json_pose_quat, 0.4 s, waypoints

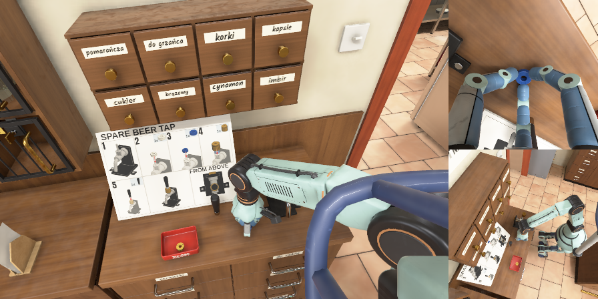R 443 182 15, 0 0 -100, -8 100 0, 19, tips 0 -17 146, 15 9 146, -15 9 146. Base. Camera 66 345 746, 69 -20 -69, -33 -94 -6
{"arm": {"position": [0.443, 0.182, 0.015], "rotation": [0.000, 0.039, -0.999, 0.002], "gripper": 0.019, "thumb": [0.000, -0.017, 0.146], "index": [0.015, 0.009, 0.146], "middle": [-0.015, 0.009, 0.146]}, "base": [0.000, 0.000, 0.000]}

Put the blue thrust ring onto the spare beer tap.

{"arm": {"position": [0.445, 0.173, 0.145], "rotation": [0.000, 0.039, -0.999, 0.000], "gripper": 0.004, "thumb": [0.000, -0.014, 0.145], "index": [0.012, 0.007, 0.145], "middle": [-0.012, 0.007, 0.145]}}
